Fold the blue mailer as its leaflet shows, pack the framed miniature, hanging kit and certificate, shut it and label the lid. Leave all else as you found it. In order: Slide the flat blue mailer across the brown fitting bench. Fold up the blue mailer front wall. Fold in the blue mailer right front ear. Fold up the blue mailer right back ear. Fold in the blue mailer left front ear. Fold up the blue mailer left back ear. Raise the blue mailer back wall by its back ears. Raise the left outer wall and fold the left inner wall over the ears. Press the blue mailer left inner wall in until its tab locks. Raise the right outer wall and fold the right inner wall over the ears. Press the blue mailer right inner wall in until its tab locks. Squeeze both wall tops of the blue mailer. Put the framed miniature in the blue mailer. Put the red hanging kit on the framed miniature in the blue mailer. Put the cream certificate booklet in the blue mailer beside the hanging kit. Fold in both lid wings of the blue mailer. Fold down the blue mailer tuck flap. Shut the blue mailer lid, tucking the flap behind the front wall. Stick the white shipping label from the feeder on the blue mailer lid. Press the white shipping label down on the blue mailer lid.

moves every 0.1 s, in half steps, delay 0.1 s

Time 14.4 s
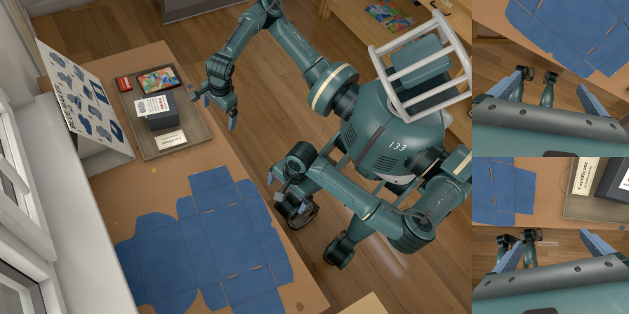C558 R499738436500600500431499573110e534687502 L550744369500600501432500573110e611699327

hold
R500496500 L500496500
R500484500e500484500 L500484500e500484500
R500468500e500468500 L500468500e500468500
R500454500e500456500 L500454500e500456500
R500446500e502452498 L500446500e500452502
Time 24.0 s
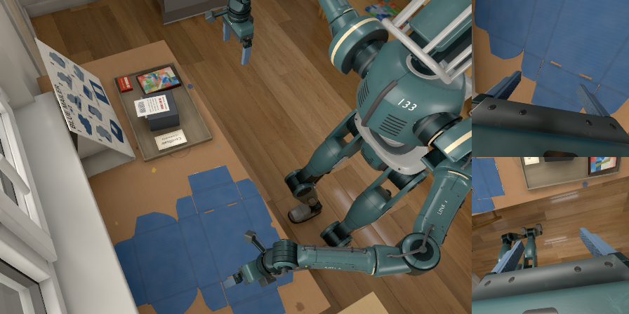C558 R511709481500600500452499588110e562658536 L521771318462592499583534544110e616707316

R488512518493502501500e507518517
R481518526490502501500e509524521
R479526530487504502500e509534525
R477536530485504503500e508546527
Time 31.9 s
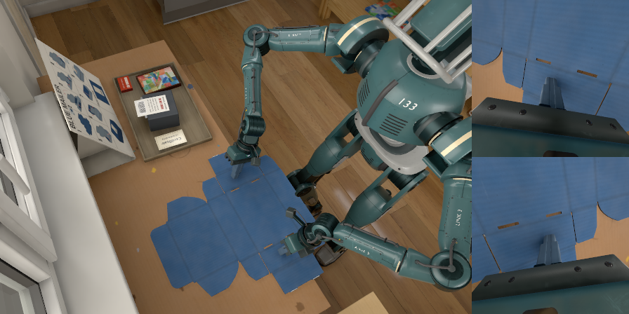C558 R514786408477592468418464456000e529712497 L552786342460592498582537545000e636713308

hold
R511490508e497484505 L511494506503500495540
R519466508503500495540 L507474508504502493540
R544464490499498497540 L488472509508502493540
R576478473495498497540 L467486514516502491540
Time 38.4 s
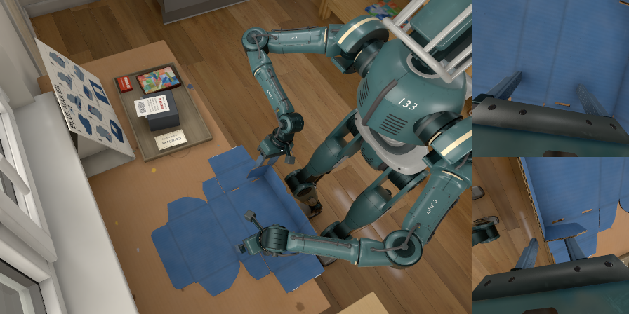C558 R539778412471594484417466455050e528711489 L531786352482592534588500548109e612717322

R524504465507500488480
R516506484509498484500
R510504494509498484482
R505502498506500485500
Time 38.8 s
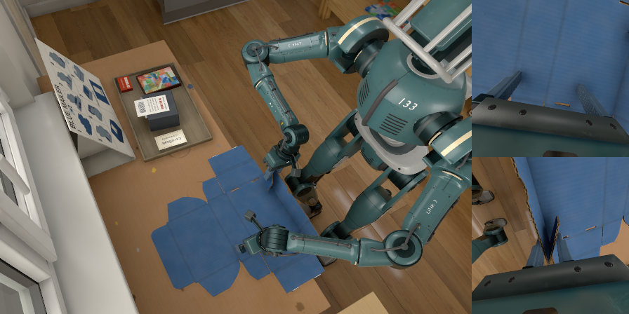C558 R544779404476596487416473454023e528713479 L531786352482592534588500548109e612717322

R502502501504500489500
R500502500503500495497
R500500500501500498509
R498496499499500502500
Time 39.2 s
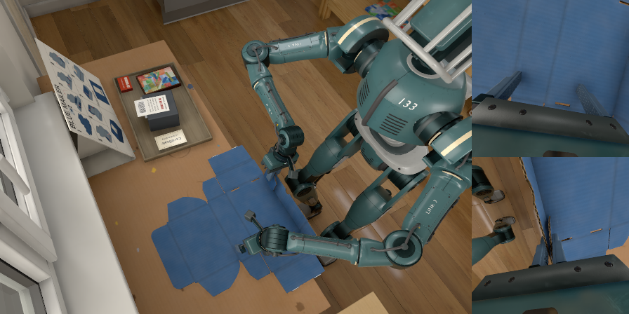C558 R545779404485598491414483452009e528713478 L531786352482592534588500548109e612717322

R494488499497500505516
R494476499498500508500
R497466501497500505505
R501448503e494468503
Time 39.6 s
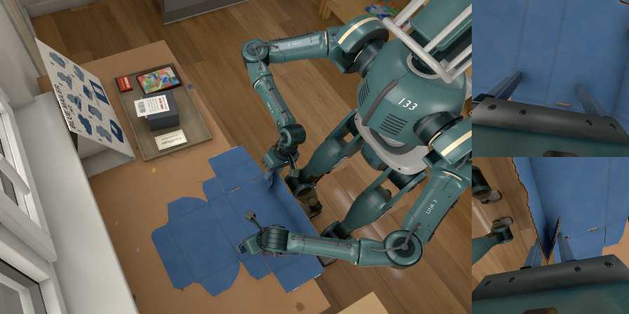C558 R544776404482598490414479453028e527712478 L531786352482592534588500547109e612717322

R500438504500504500540
R473446499498530495540
R444468494498558487539
R424492493497572485500
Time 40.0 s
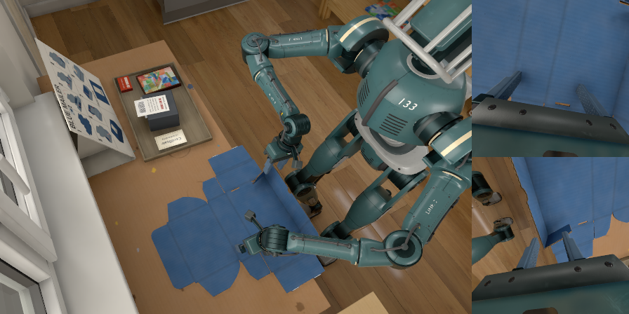C558 R543765404481598490411479460050e526706480 L531786352482592534588500547109e612717322

R422510492497574485500
R420520493497574485500
R421522491497574485500e502510492
R421522491496574486500
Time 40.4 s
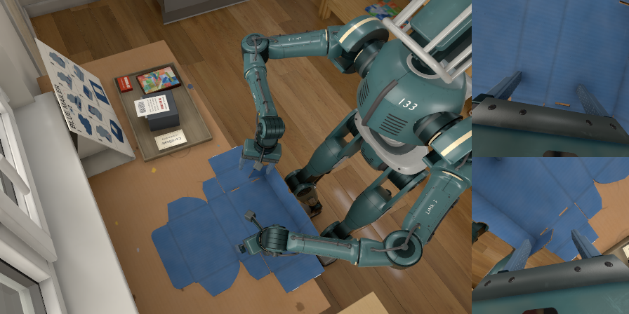C558 R527765403489599496401489512080e527708480 L531786352482592534588500547109e612717322

R422522492496574486500
R421522494496574486500
R421522491496572486500
R426534489498566487500
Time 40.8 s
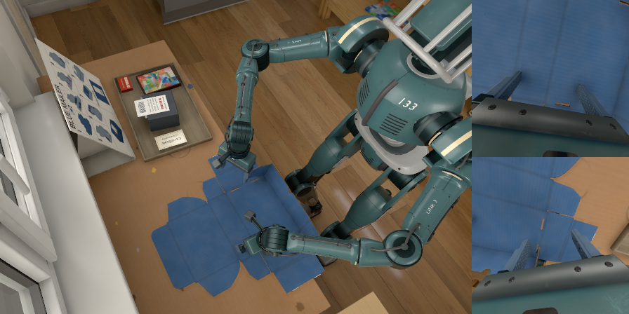C558 R513769402496600497417499556080e527710477 L531786352482592534588500547109e612717322

R435546490497556489500
R449560488498534495500
R464570487
R477562488
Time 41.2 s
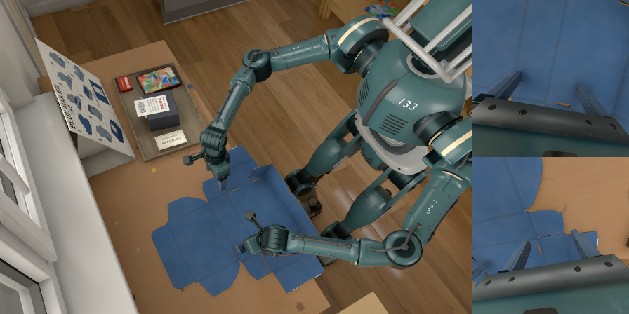C558 R497778400504600495452506587080e529715469 L531786352482592534588500547109e612717322

R486542492499498502500
R493522496
hold
hold
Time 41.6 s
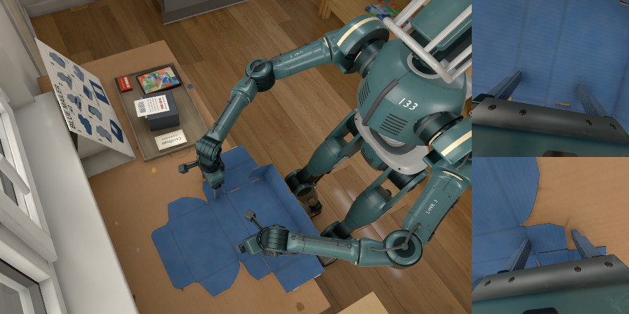C558 R494787398504600495452506588080e531718463 L531786352482592534588500548109e612717322

R502508492
R508506486e498496495
R511504479
R515502476
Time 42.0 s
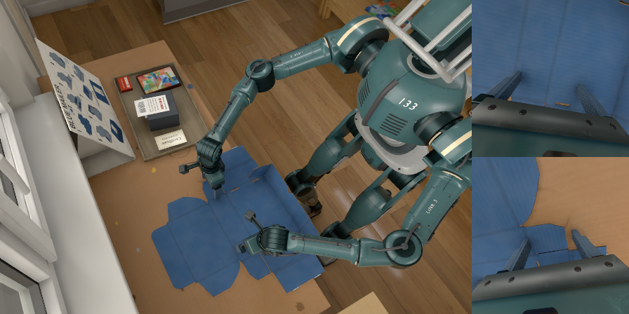C558 R494787398502600496453504588081e531718463 L531786352482593534588500548109e612717322

R511496483496498498500
R506492489495498497500
R506486489491498495500
R506484489488498493500
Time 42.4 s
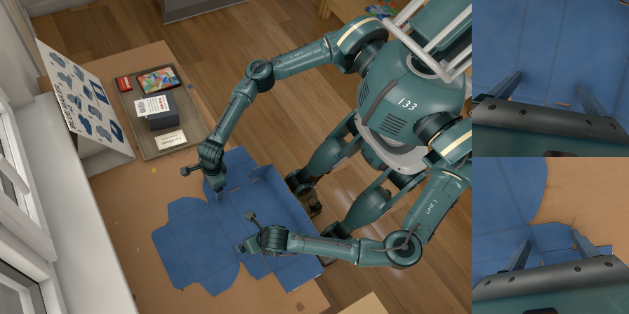C558 R496786396503600495452506588081e531717462 L531786352482593534588500548109e612717322

R506484489484498491500
R506484489482498490493
R507470488474500486500
R509454484468500483483
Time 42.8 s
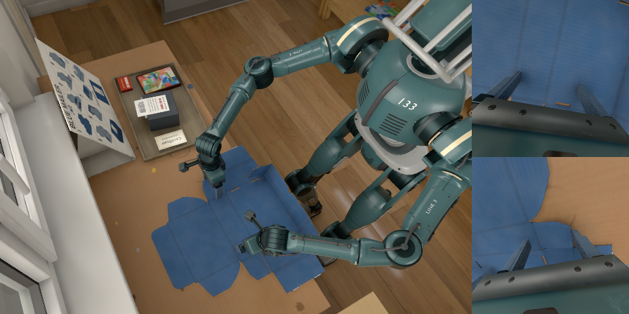C558 R496783396507599487453515587080e530717466 L531786352482593533588500548109e612717322

R514454474488498493500
R524466461515496506486
R530484450531498515500
R535506444532498517490
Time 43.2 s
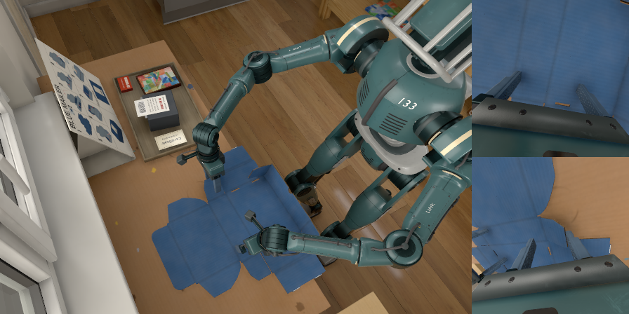C558 R497774394510598482453520586056e529714468 L531786352482593533588500548110e612717321

R537526440521498511500
R540544435510496503492
R536566442
R528586456
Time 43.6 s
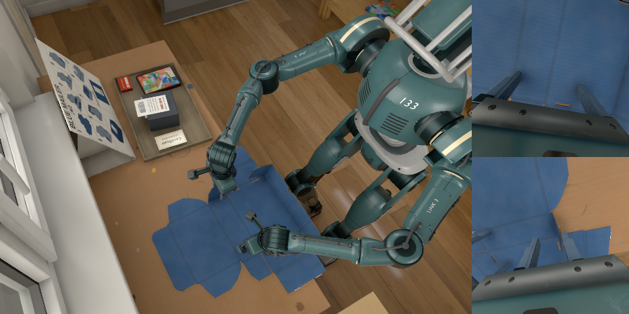C558 R503769383498600501452499588040e533709450 L531786352482593533588500548109e612717322

R512598482
R499598502
R506538485
R502508492500500500496
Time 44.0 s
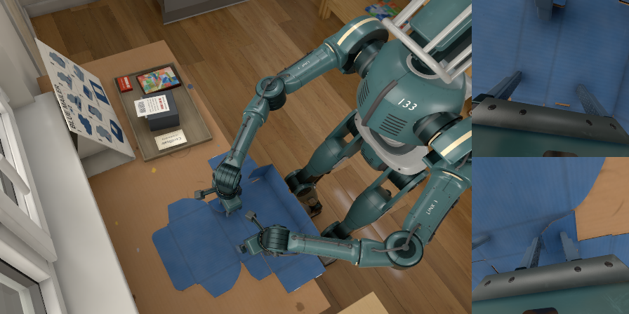C558 R507784376501600501452500587040e539716442 L531786352483593533588500548109e612717321

R493482505e491484513
R488464518e477476530
R482456529
R478466536501500498494
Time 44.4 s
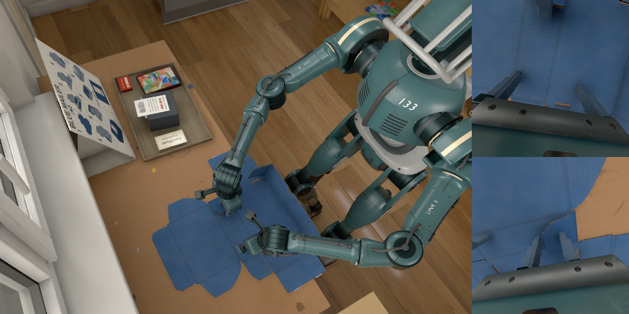C558 R507782376500600501452500587036e538714444 L531786352483593533588499548109e612717321

R474482540502500492500
R473500542505500487492
R475510537507500488500
R480514528508500490489
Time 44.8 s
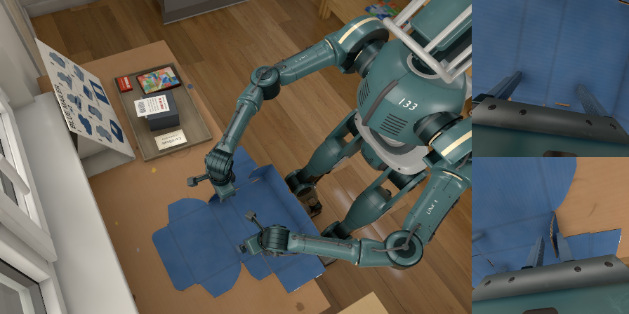C558 R502776385505600502452501588022e534712450 L531786352483593533588499548109e612717321

R488514514
R495514504502500496487
R498510499
hold
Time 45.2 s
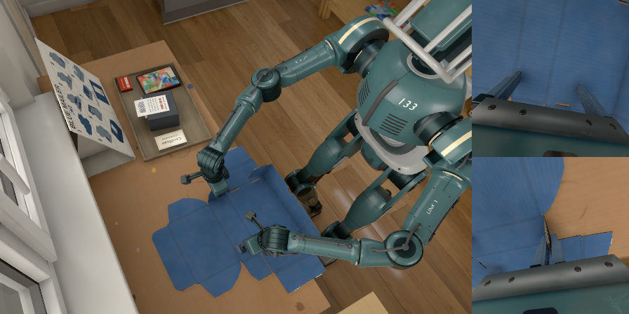C558 R500778389510599505452500587004e535713448 L531786352483593533588499548109e612717321

hold
hold
hold
L506478506492500498460
L515436510486498497460
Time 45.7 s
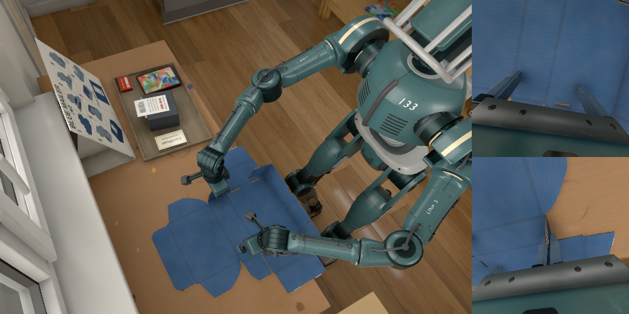C558 R500778389510599504451501587002e535713448 L531786352482593533588499548109e612717322

L534408514483498498460
L560420515483498498460
L584450516484498496468e549456461
R500508504502500501500 L600476518486498497500e554468463
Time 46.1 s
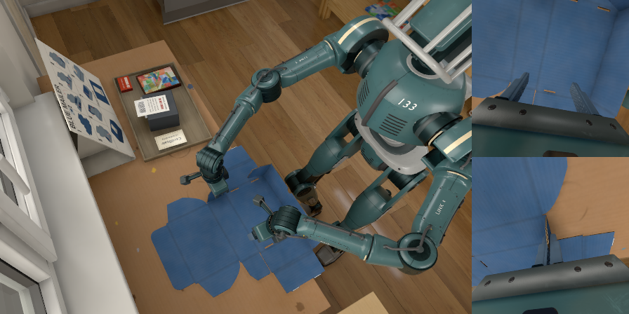C558 R499778389510599504451501587002e535713448 L537773354484596524588502548082e616707316

L609488518487498495500e557476467
L612490520485498494500
L609490521485498494500
L612494520485500494500
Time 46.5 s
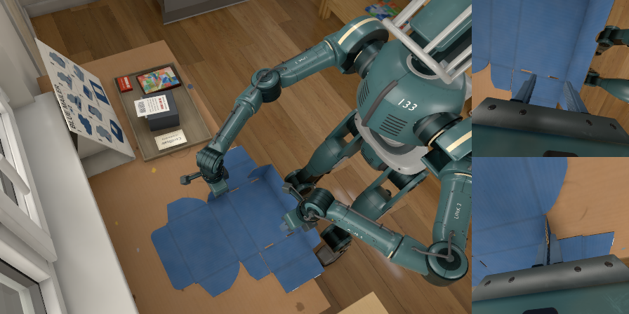C558 R499778389510599505451501587002e535713448 L560767358486598512587506549054e628702309

L609506514485500494500
L605524507484498496500
L591550497485498499500
L568568489484498505500
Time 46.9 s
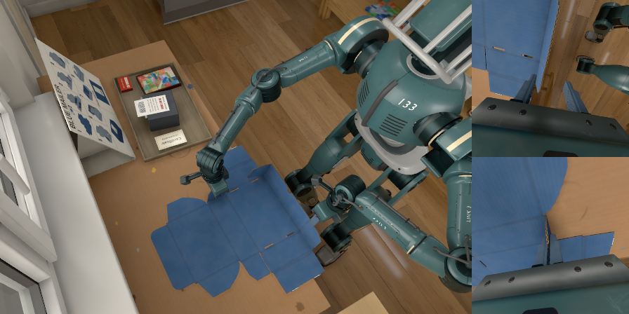C558 R499778389510599505451501587002e535713448 L580767361489599502587509549054e638701305

L531580485477498522500e517540502
L497576485475500534500e505546507
L466538479483502527500e499522502
L445496468
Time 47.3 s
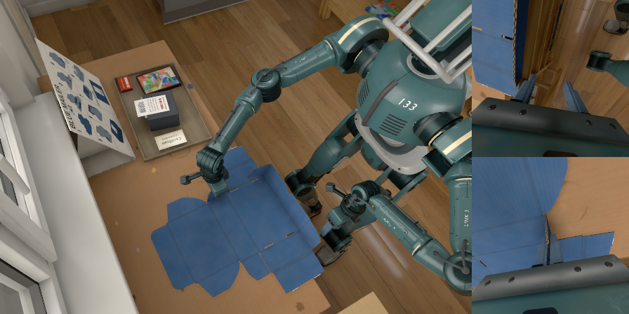C558 R499778389510599505451501587002e535712448 L591783359476596485583528548054e642709306

L431474472
L432476488
L433482514
L439486537502500501496
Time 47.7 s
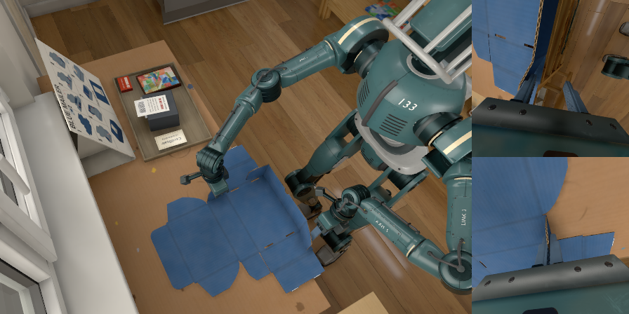C558 R499778389510599505452500587002e535713448 L579781354471594483582534547054e638708306

L447492555
L456498560500500500486e426508535
L471502553503500495500
L483504539507500488481
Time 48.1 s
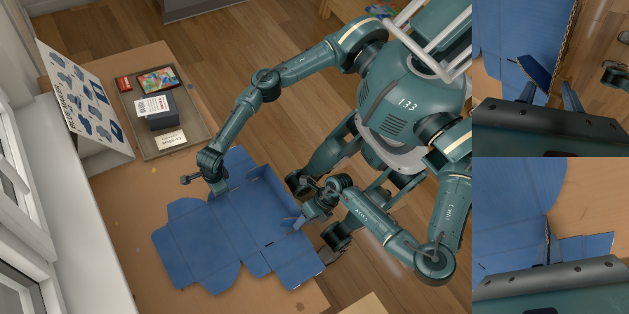C558 R499778389510599505451500587002e535712448 L568779363471594483582534547041e624709312

L494504519510500482500
L499504511510502482481
L502502505509500487500
L503502504507500492500
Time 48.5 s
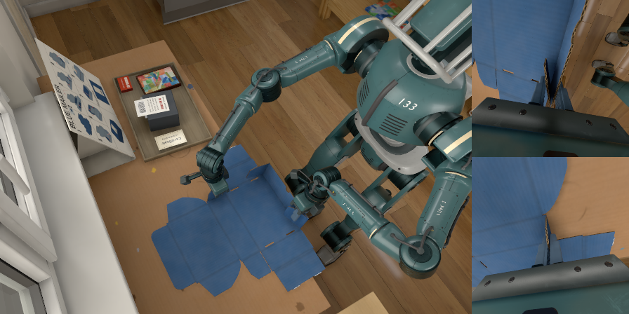C558 R499778389509599505451500587002e535712448 L566779369481598488585522548014e618709315

L502502501503500495500
L502502501501500498510
L498494499499500502500
L497486496497500505519
